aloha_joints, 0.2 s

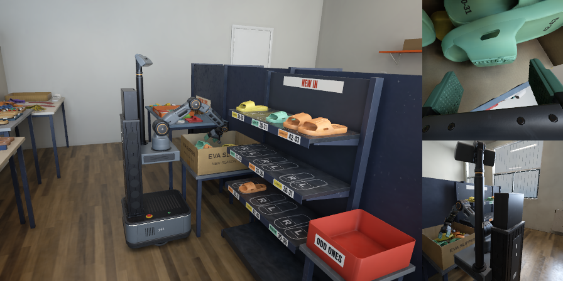R joints -1 50 82 35 82 -118, 510 111 732, -46 56 -69, -89 -32 32, 94. Torso joints 326. Base. Camera -348 -2011 1375, 36 89 -27, 93 -37 3
[-0.011, 0.877, 1.435, 0.606, 1.434, -2.055, 1.00, 0.326, 0.000, 0.000, 0.000]

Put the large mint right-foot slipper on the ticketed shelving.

[-0.013, 0.878, 1.445, 0.608, 1.421, -2.059, 1.00, 0.326, 0.000, 0.000, 0.000]
